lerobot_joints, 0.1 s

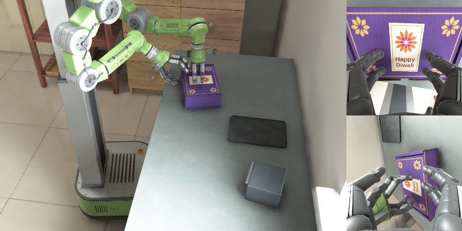R joints -49 -66 56 109 109 88 38, 382 -114 172, 77 -15 -62, -60 12 -79, 69, tips 18 -43 147, 18 42 147, -18 42 147, -18 -42 147. L joints -31 -8 63 49 133 129 -105, 466 -29 107, 2 0 -100, 2 -100 0, 77, tips 18 47 146, 18 -46 146, -18 -47 146, -18 47 146. Torso joints 799. Base. Camera 314 -1571 1208, 2 75 -66, 100 -3 -1
{"right_j1.pos": -49.3, "right_j2.pos": -65.6, "right_j3.pos": 56.3, "right_j4.pos": 108.9, "right_j5.pos": 108.7, "right_j6.pos": 87.6, "right_j7.pos": 37.8, "right_grip.pos": 55, "right_thumb_x.pos": 18.5, "right_thumb_y.pos": -42.9, "right_thumb_z.pos": 146.9, "right_index_x.pos": 18.4, "right_index_y.pos": 42.3, "right_index_z.pos": 146.8, "right_middle_x.pos": -18.4, "right_middle_y.pos": 42.3, "right_middle_z.pos": 146.9, "right_ring_x.pos": -18.4, "right_ring_y.pos": -42.5, "right_ring_z.pos": 147.0, "left_j1.pos": -30.8, "left_j2.pos": -8.1, "left_j3.pos": 63.3, "left_j4.pos": 48.9, "left_j5.pos": 133.0, "left_j6.pos": 128.8, "left_j7.pos": -104.7, "left_grip.pos": 61, "left_thumb_x.pos": 18.3, "left_thumb_y.pos": 46.6, "left_thumb_z.pos": 145.8, "left_index_x.pos": 18.4, "left_index_y.pos": -46.3, "left_index_z.pos": 146.4, "left_middle_x.pos": -18.4, "left_middle_y.pos": -47.2, "left_middle_z.pos": 146.4, "left_ring_x.pos": -18.4, "left_ring_y.pos": 47.0, "left_ring_z.pos": 146.4, "t1.pos": 799.5, "forward.pos": 0.0, "left.pos": 0.0, "turn_left.pos": 0.0}

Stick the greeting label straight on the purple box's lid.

{"right_j1.pos": -49.4, "right_j2.pos": -65.6, "right_j3.pos": 56.3, "right_j4.pos": 108.9, "right_j5.pos": 108.6, "right_j6.pos": 87.7, "right_j7.pos": 37.9, "right_grip.pos": 55, "right_thumb_x.pos": 18.5, "right_thumb_y.pos": -42.2, "right_thumb_z.pos": 146.9, "right_index_x.pos": 18.4, "right_index_y.pos": 42.6, "right_index_z.pos": 146.8, "right_middle_x.pos": -18.4, "right_middle_y.pos": 42.7, "right_middle_z.pos": 147.0, "right_ring_x.pos": -18.4, "right_ring_y.pos": -42.9, "right_ring_z.pos": 147.0, "left_j1.pos": -28.9, "left_j2.pos": -11.1, "left_j3.pos": 70.0, "left_j4.pos": 48.7, "left_j5.pos": 129.2, "left_j6.pos": 134.7, "left_j7.pos": -110.5, "left_grip.pos": 58, "left_thumb_x.pos": 18.3, "left_thumb_y.pos": 43.6, "left_thumb_z.pos": 146.8, "left_index_x.pos": 18.4, "left_index_y.pos": -44.3, "left_index_z.pos": 146.4, "left_middle_x.pos": -18.4, "left_middle_y.pos": -44.2, "left_middle_z.pos": 146.4, "left_ring_x.pos": -18.4, "left_ring_y.pos": 44.0, "left_ring_z.pos": 146.4, "t1.pos": 799.9, "forward.pos": -0.1, "left.pos": -0.1, "turn_left.pos": 0.0}
